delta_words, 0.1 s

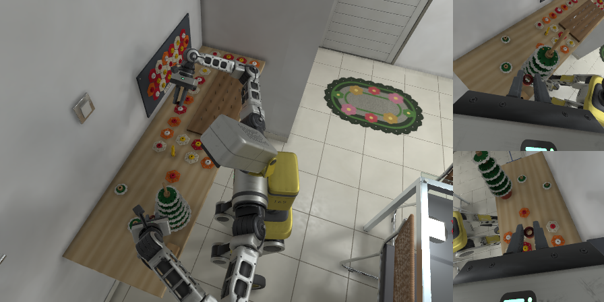R -186 975 931, -29 71 -65, -91 0 40, 20. L -223 973 392, -19 71 68, 96 0 27, 22. Base. Camera 1288, 2 82 57, 100 -3 0

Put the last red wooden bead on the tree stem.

R right 0 tipaway 0 close 3 L right 3 up 11 away 16 cw 6 close 2 B500500500
